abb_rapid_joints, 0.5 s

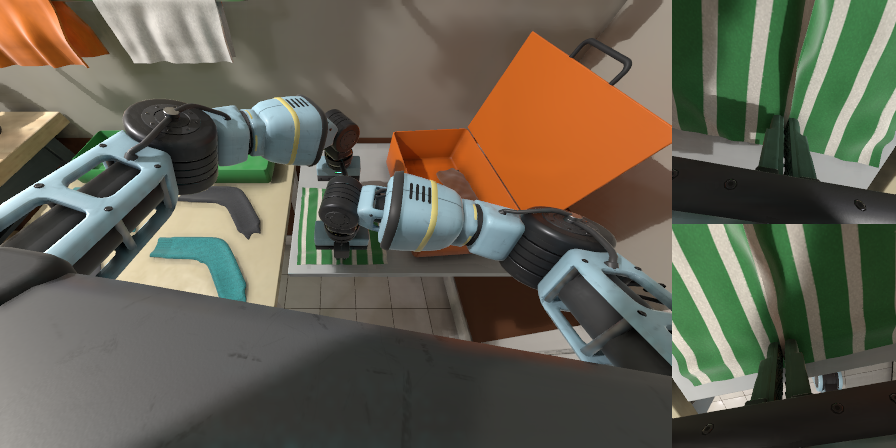R joints 93 7 -90 94 67 -89 78, 417 37 794, 0 -1 -100, 15 -99 1, 5. L joints 111 7 -111 54 98 -69 -124, 616 76 793, 1 0 -100, -16 99 0, 4. Torso joints 414. Base. Head 9 57. Camera 178 11 1307, 53 9 -84, 16 -99 0
T_ROB_R: MoveAbsJ [93.4,7.4,-89.6,93.8,67.4,-89.5,77.6], vmax, fine, tool0;
T_ROB_R: g_MoveTo 5.1;
T_ROB_L: MoveAbsJ [110.5,7.0,-110.8,53.9,98.1,-69.0,-124.4], vmax, fine, tool0;
T_ROB_L: g_MoveTo 3.7;
Set_torso [413.7];
Set_base [0.0,0.0,0.0];
Set_head [9.3,57.2];

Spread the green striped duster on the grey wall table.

T_ROB_R: MoveAbsJ [93.3,7.4,-89.9,93.6,67.1,-89.4,77.6], vmax, fine, tool0;
T_ROB_R: g_MoveTo 6.9;
T_ROB_L: MoveAbsJ [110.0,6.9,-110.4,53.1,98.2,-69.3,-125.0], vmax, fine, tool0;
T_ROB_L: g_MoveTo 0.0;
Set_head [9.2,57.2];
